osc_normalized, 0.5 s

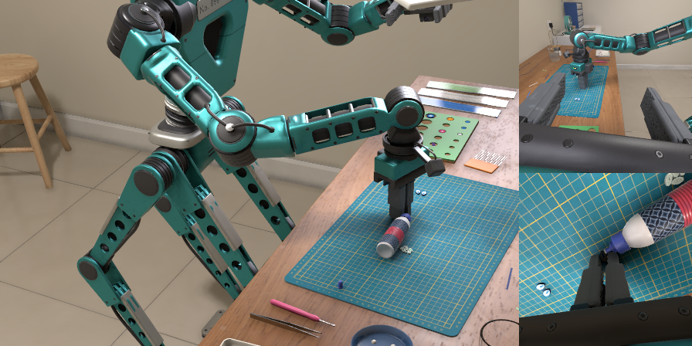R 574 -196 15, 0 0 -100, -38 -93 0, 9. L 465 191 246, 2 -100 -7, -98 -1 -18, 94. Camera 950 -1405 830, -42 76 -50, 89 46 -5

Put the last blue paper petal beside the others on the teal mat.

[-0.002, 0.001, 0.078, 0.000, 0.000, 0.000, 0.90, 0.000, 0.000, 0.000, 0.000, 0.000, 0.000, -1.00]
